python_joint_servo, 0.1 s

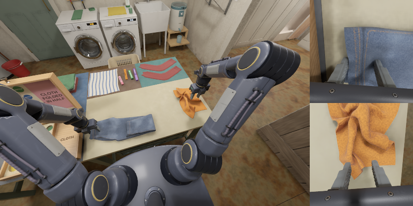R joints 21 25 -9 100 -19 48 -17, 416 -419 942, 0 0 -100, 0 -100 0, 40. L joints 5 40 -18 112 -11 24 -8, 407 295 835, 1 -6 -100, 0 -100 6, 49. Torso joints 554. Base. Head -16 56. Camera 41 -21 1556, 54 -16 -83, -28 -96 0
right.servo_j([0.362, 0.431, -0.150, 1.739, -0.330, 0.831, -0.289])
right.gripper.move(0.040)
left.servo_j([0.080, 0.692, -0.310, 1.961, -0.193, 0.417, -0.141])
left.gripper.move(0.049)
torso.move(0.554)
base.move(0.000, 0.000, 0.000)
head.move(-0.282, 0.971)

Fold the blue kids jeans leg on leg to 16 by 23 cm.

right.servo_j([0.362, 0.432, -0.150, 1.738, -0.330, 0.832, -0.289])
left.servo_j([0.056, 0.706, -0.325, 1.958, -0.197, 0.416, -0.121])
left.gripper.move(0.046)
